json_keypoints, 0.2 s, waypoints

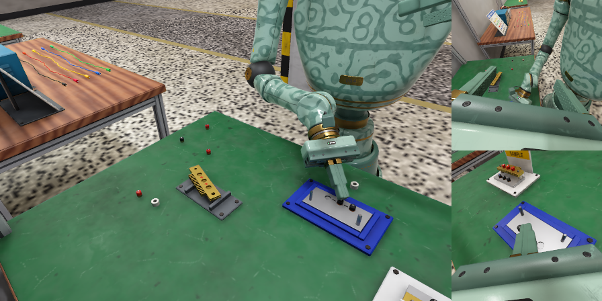R 476 57 45, 70 50 -51, 58 -82 0, 0. L 374 107 375, -22 -89 -40, -88 35 -30, 110. Camera 977 81 489, -70 -42 -58, -47 88 -6
{"right": {"points": [392.3, -3.1, 106.4, 470.6, 64.9, 45.2, 482.1, 48.6, 45.1]}, "left": {"points": [400.1, 214.1, 422.5, 316.1, 130.2, 355.2, 431.0, 84.1, 394.7]}}

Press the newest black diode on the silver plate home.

{"right": {"points": [392.5, -3.7, 91.7, 468.5, 62.3, 25.8, 480.1, 46.0, 25.8]}, "left": {"points": [402.4, 214.2, 422.1, 318.3, 130.3, 354.9, 433.3, 84.2, 394.2]}}
